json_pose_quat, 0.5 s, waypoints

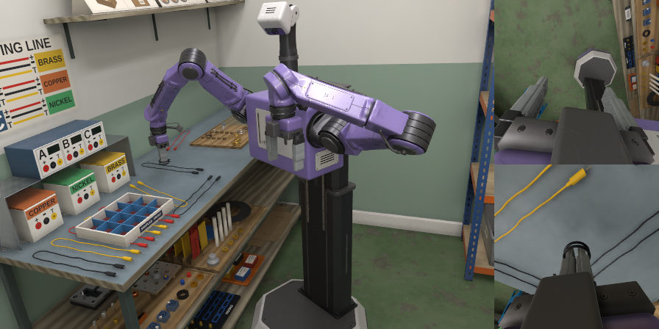R 339 -512 94, 0 0 -100, -18 -98 1, 6. L 318 281 302, 0 0 -100, 0 -100 0, 94. Base. Camera 978 1084 714, -52 -77 -37, -81 58 -8
{"right": {"position": [0.339, -0.512, 0.094], "rotation": [0.002, 0.996, -0.090, -0.002], "gripper": 0.006}, "left": {"position": [0.318, 0.281, 0.302], "rotation": [0.001, -1.000, 0.000, 0.000], "gripper": 0.094}, "base": [0.000, 0.000, 0.000]}

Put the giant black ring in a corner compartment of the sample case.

{"right": {"position": [0.422, -0.389, 0.093], "rotation": [-0.002, 0.996, 0.090, -0.001], "gripper": 0.009}, "left": {"position": [0.317, 0.281, 0.302], "rotation": [0.000, -1.000, 0.000, 0.000]}}
